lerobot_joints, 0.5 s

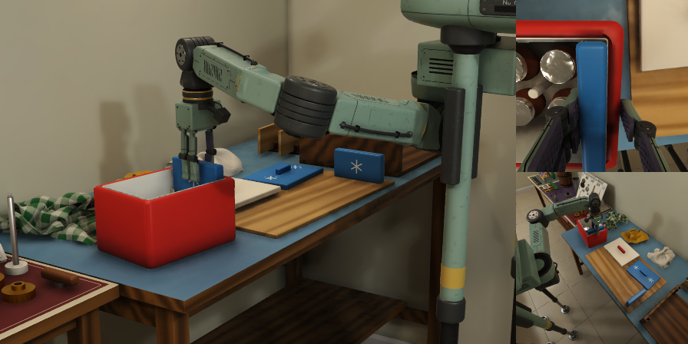R joints -86 102 79 99 -104 -98 -16, 636 285 142, 0 0 -100, 2 -100 0, 40. Torso joints 607. Base. Camera -694 1450 596, 68 -69 -25, -71 -70 -2
{"j1.pos": -86.1, "j2.pos": 102.0, "j3.pos": 79.3, "j4.pos": 99.3, "j5.pos": -103.9, "j6.pos": -98.4, "j7.pos": -16.4, "grip.pos": 33, "t1.pos": 607.2, "forward.pos": 0.0, "left.pos": 0.0, "turn_left.pos": 0.0}

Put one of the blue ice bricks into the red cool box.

{"j1.pos": -86.5, "j2.pos": 98.1, "j3.pos": 84.0, "j4.pos": 102.2, "j5.pos": -99.2, "j6.pos": -94.3, "j7.pos": -17.5, "grip.pos": 32, "t1.pos": 607.4, "forward.pos": -0.2, "left.pos": 0.0, "turn_left.pos": 0.0}
